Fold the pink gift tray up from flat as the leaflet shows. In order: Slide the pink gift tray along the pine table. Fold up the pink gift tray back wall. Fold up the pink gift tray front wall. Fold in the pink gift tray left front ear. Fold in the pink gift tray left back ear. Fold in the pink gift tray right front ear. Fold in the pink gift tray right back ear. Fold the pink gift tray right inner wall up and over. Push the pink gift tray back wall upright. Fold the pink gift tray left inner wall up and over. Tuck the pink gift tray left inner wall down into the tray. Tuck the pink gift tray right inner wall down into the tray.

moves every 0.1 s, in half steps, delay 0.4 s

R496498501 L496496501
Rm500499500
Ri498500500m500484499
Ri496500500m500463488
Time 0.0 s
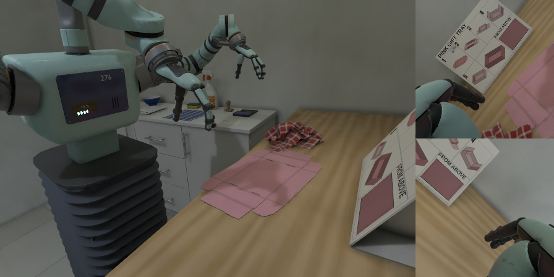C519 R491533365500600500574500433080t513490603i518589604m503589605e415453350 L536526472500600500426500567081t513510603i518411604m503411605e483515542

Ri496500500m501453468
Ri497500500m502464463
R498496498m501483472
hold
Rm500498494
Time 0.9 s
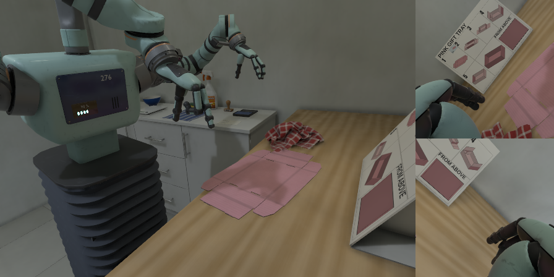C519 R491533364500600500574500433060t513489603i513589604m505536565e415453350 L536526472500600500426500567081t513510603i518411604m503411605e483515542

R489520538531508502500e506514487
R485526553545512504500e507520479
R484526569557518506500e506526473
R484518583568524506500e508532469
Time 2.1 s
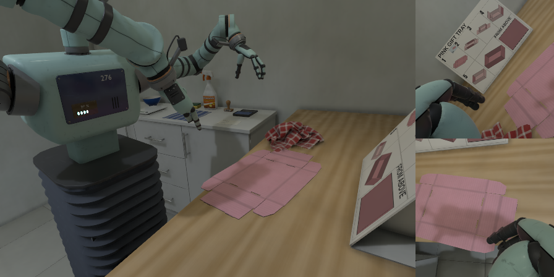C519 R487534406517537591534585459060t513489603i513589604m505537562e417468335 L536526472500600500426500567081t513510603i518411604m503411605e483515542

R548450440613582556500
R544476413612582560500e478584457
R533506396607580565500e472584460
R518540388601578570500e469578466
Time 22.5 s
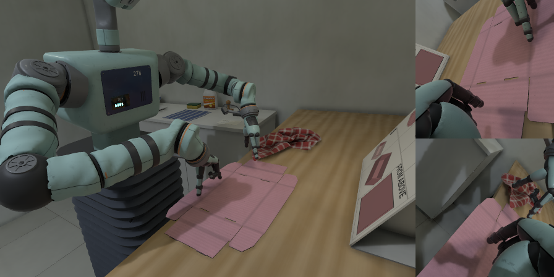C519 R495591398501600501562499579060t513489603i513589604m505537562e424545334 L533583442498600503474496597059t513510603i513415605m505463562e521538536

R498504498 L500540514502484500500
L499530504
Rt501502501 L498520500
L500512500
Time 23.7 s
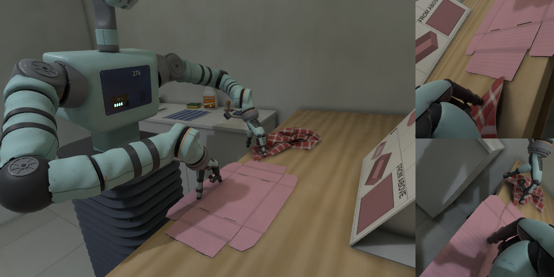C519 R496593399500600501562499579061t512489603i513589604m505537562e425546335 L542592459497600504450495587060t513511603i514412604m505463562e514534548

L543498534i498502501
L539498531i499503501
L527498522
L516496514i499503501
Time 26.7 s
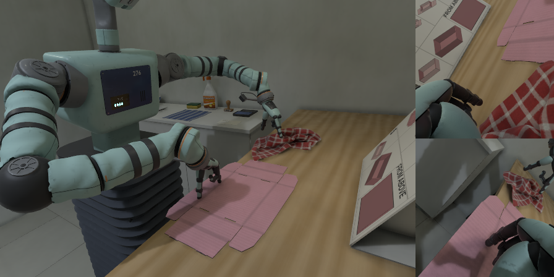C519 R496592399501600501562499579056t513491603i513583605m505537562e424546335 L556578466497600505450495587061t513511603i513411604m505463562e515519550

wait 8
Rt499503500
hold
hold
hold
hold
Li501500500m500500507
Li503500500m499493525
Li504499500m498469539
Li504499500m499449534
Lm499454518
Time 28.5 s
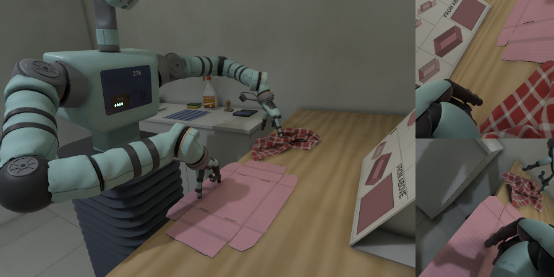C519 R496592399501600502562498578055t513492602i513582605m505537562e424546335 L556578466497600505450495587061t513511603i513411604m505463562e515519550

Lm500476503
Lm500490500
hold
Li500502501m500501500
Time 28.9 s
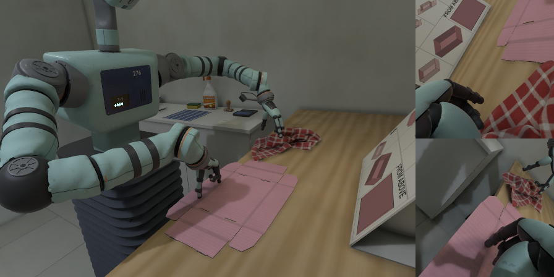C519 R496592399501600502562498578055t513492602i513582605m505537562e424546335 L556578466497600505450495587079t513511603i517411604m503428605e515519550

Rt499502500 L483498482498496498500t500496501i500508501m500505500
L461500455493492495500
L448506437491486495500t500495501i500506500m500505500
L445516429495484497500i500500501m500501500
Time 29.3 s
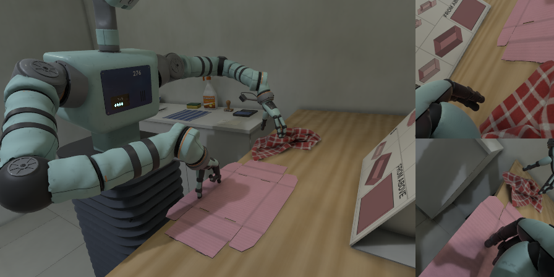C519 R496592399501600502562498578055t513492602i513582605m505537562e424546335 L556578466497600505450495587081t513510603i518411604m503411605e515519550

L453526438498484498500t500488502i500506501m500504500
L465538455500488500500t500497500i500502500
L476540473500494500500t500493501i500503500
L488534488t500483500i500509500m500507500
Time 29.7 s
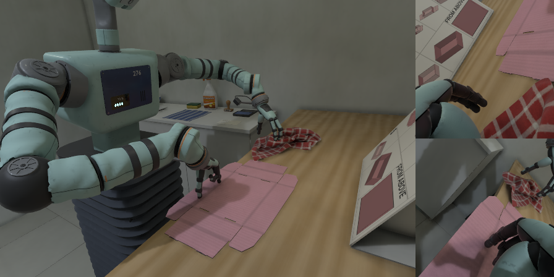C519 R496592399501600502562498578054t513492602i513582605m505537562e424546335 L548580456500600500443500582075t513506604i518419605m503417605e518530545

Rt500502500 L495526497t500499500i500501500m500501500
L498516500t500491500i500506500m500504500
L498508500t500511499i500493499m500497500
L498502500m500497500
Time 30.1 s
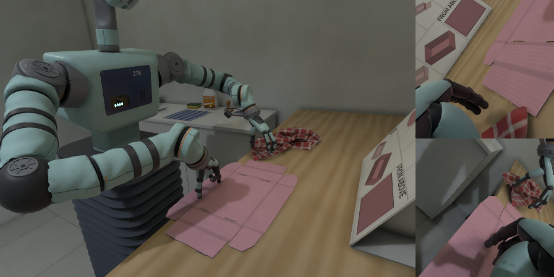C519 R496592399501600502562498578054t513492602i513582605m505537562e424546335 L541588447500600500437500578065t513499605i518422606m503420605e518541539

Rt501502501
Lt500504499
hold
Rt502502500 Lt500499500i500503500m500503500
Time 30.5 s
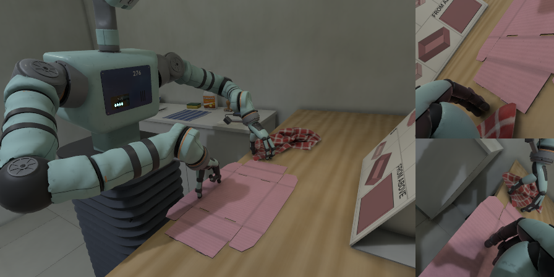C519 R496592399501600502562498579055t513492602i513582605m505537562e424546335 L541592447500600500438500578059t513495606i518424606m503423605e517543539

Lt500496500i500504500m500505500
Li500504500
Lt500496500i500504500m500505500
Rt502502500 Lt500496500i500505500m500505500
Rt503502500 Lt500496500m500505500
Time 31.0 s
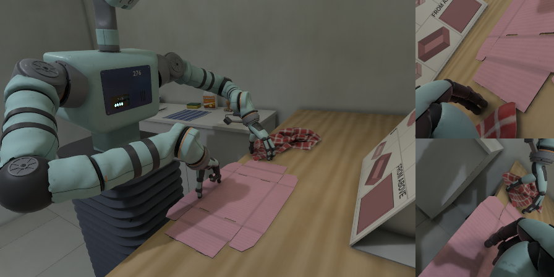C519 R496592399501600502562498579054t514492602i513582605m505537562e424546335 L541592447500600500438500578066t513501605i518422605m503422605e517543539

Li500505500m500505500
Lt500496500i500505500m500505500
Li500505500m500505500
Lt500496500i500505500m500505500
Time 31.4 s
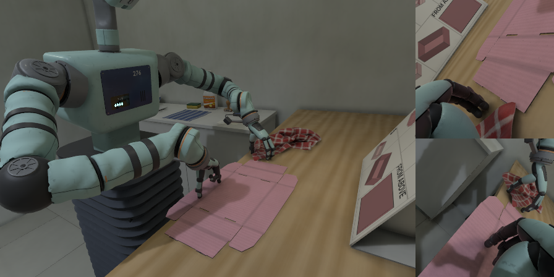C519 R496592399501600502562498579054t514492602i513582605m505537562e424546335 L541592447500600500438500578056t513496605i518427605m503428605e517543539

Lt500496500i500505500m500505500
Lt500496500i500505500m500505500
Lt500496500i500505500m500505500
Lt500496500i500505500m500505500
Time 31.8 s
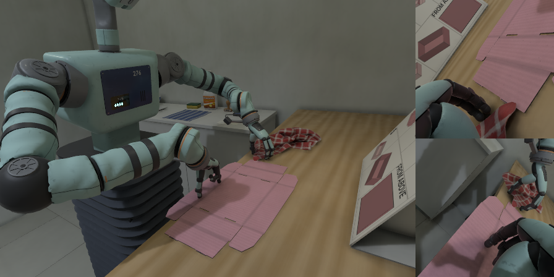C519 R496592399501600502562498579054t514492602i513582605m505537562e424546335 L541592447500600500438500578046t513492605i518433605m503434605e517543539

Lt500495500i500505500m500505500
Lt500495500i500505500m500505500
Lt500495500i500506500m500505500
Lt500495500i500506500m500506500
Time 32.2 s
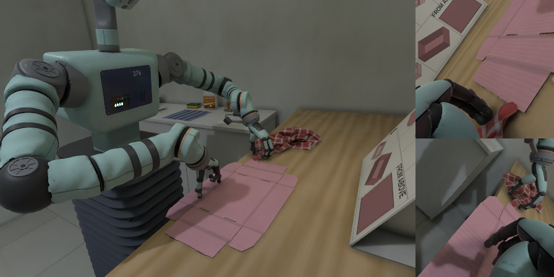C519 R496592399501600502562498579054t514492602i513582605m505537562e424546335 L541592447500600500438500578036t513487605i518439605m503440605e517543539

Lt500494500i500506500m500506500
L498490498t500494500i500506500m500506500
L498478498t500494500i500506500m500506500
Ri500492502 L498470498t500494500i500506500m500506500
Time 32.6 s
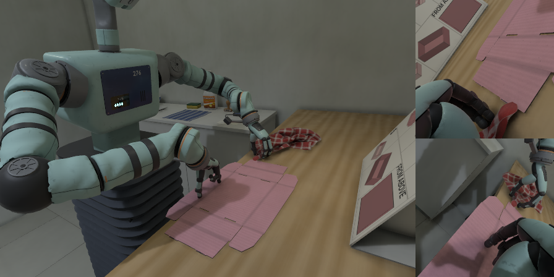C519 R496592399501600502562498579054t514492602i513582605m505537562e424546335 L541592447500600500438500578024t513482605i518445606m503445606e517543539

L496466499t500494500i500506500m500506500
Ri500492501 L500466502t500494499i500507499m500506499
L505470503t500494499i500507498m500506499
Ri500493501 L503482504t500494499m500505499
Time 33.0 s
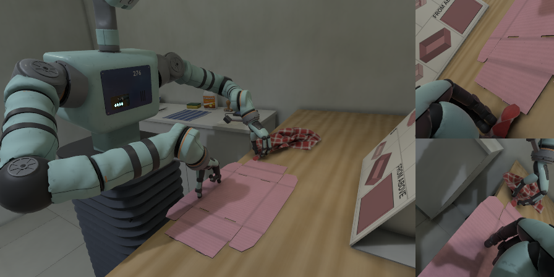C519 R496592399501600502562498579054t514492602i513582605m505537562e424546335 L541589447500600500437500578011t513476605i518452606m503453606e518541539

Lt500496500i500503499m500503500
Lt500496500
Lt500495500i500499500m500497500
Lt500496499i499501500m500498500
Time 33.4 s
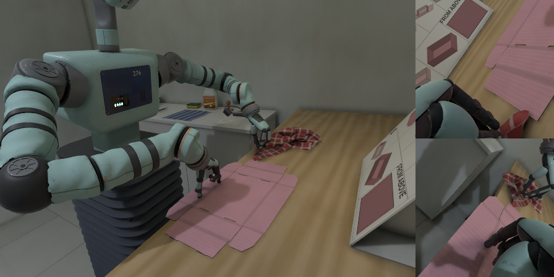C519 R496592399501600502562498579054t515493602i513581606m505537562e424546335 L542583448500600500437500578000t513469604i518460605m503460605e519536540

Lt500494498i499502499m500499499
Lt501493497i499504499m500501499
Lt501488496i499507497m500503498
hold
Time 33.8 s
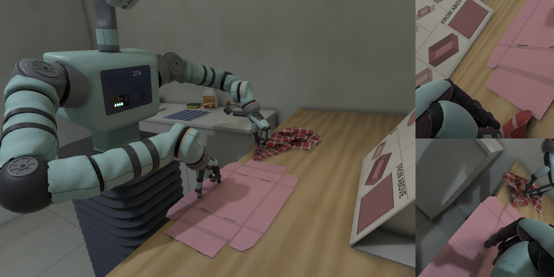C519 R496592399501600502562498579054t515493602i513581606m505537562e424546335 L542583448500600500438500578000t513467605i518459605m503460605e519536540

Lt501495498i500502499m500497500
Ri500494501 L494496499t501511501i501484503m499485502
L494498499t502523501i501471502m499471502
L494502499t501525500i501470500m500472500
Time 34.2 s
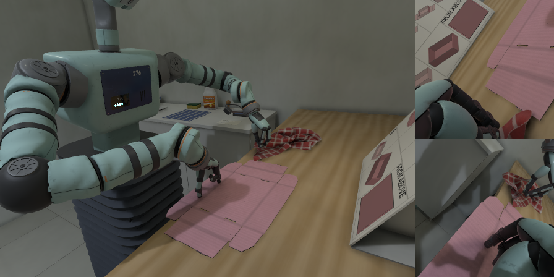C519 R496592399501600502562498579054t515493602i513581606m505537562e424546335 L542583448500600500438500578000t512465604i517460605m503460604e519536540

L496506499t500520499i500480498
L496512499t500511499i500489498m501491499
L496520499
L498528498
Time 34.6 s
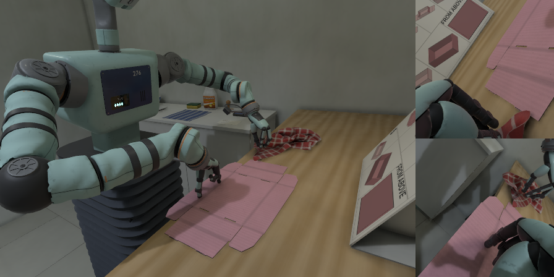C519 R496592399501600502562498579054t515493602i513581606m505537562e424546335 L541583448500600500437500578025t513479606i518443608m502441607e519537540

L500528498
L498524500
Ri500495501 L498514500
L498504500
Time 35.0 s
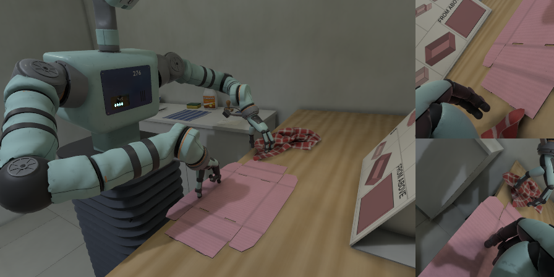C519 R496592399501600502562498579053t515493602i513581606m505537562e424546335 L541587448500600500438500578054t513494605i518427606m503427605e518540540

hold
hold
hold
Lt500495500i500503500m500504500
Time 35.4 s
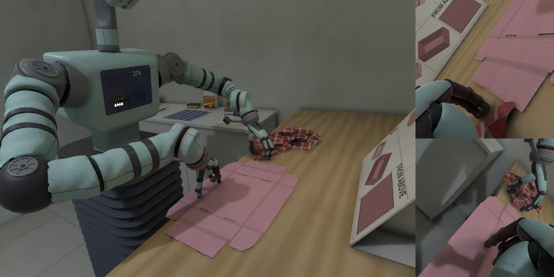C519 R496592399501600502562498579053t515493602i513581606m505537562e424546335 L541592448500600500438500578055t513494605i518427606m503427605e517543540

Lt500494500i500504500m500505500
Li500504500m500505500
Ri500496501 Lt500495500i500505500m500505500
Ri501496501 Lt500496500i500505500m500505500
Lt500496500i500505500m500505500
Lt500496500i500505500m500505500
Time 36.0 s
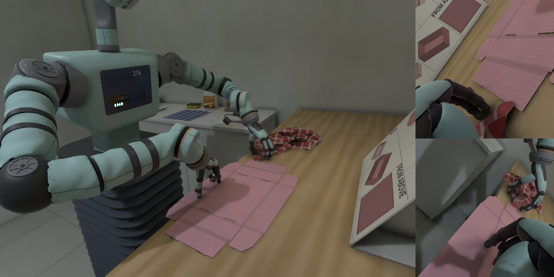C519 R496592399501600502562498579053t515493602i513582606m505537562e424546335 L541592448500600500438500578046t513490605i518430606m503431605e517543540

Ri500497500 Lt500496500i500506500m500505500
Lt500496500i500506500m500505500
Lt500496500i500506500m500505500
Lt500496500i500506500m500505500
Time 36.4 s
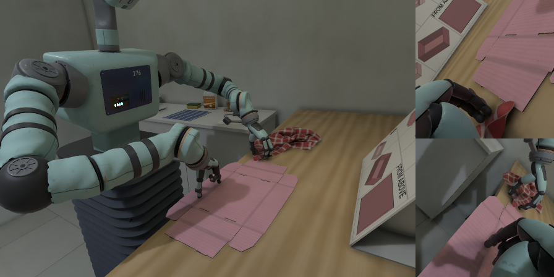C519 R496592399501600502562498579053t515493602i513582606m505537562e424546335 L541592448500600500438500578036t513485605i518436606m503436605e517543540

Lt500496500i500506500m500505500
Lt500496500i500507500m500505500
Ri500496501 Lt500495500i500507500m500505500
Ri500495501 Lt500495500i500507500m500505500
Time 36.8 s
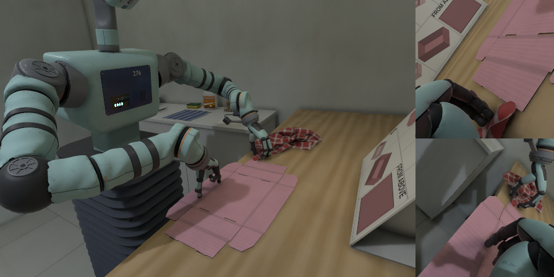C519 R496592399501600502562498579053t515493602i513582605m505537562e424546335 L541592448500600500438500578026t513481605i518443606m503442605e517543540

Lt500495500i500508499m500506500
Lt500495500i500508499m500506500
Ri500494501 Lt500495500i500507499m500506500
Lt500494500i500506499m500506500
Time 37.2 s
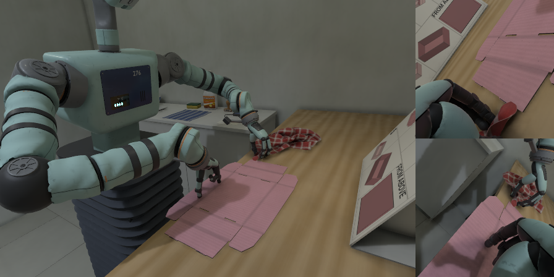C519 R496592399501600502562498579053t515493602i513582605m505537562e424546335 L541592448500600500437500578015t513476605i518449606m503448606e517543540

Lt500494500i500506499m500506500
Ri501493501 Lt500493499m500506499
L498496498t500496499i499503499
L497486496t501486496i499507497m500505498
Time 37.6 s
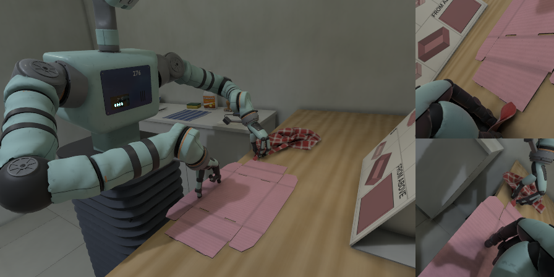C519 R496592399501600502562498579053t515493602i513582605m505537562e424546335 L541592448500600500438500578004t513472605i518456606m503455606e517542540

Ri500492502 L497476496t502479493i498511495m501506497
L495470497t503474489i498515493m501508495
L498468500
L502468502
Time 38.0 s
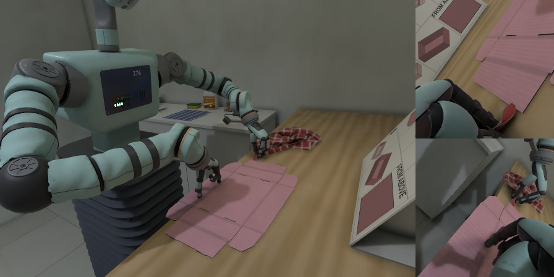C519 R496592399501600502562498579054t515493602i513582605m505537562e424546335 L541591447500600500437500578000t512471606i518459605m503458606e517542539

Ri500493501 L502474502
Ri500494501 Lt503475490m501508496
hold
Ri501495501
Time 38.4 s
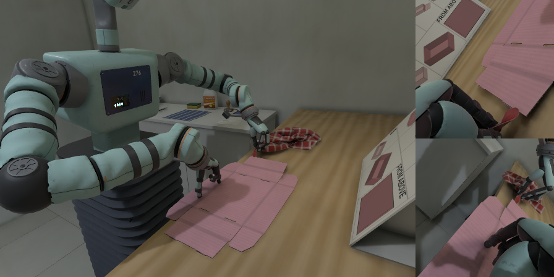C519 R496592399501600502562498579053t515493602i513581606m505537562e424546335 L541585447500600500437500578000t512470605i517458605m503458605e519538539

Ri501496500
hold
Ri500496500
Ri500496501
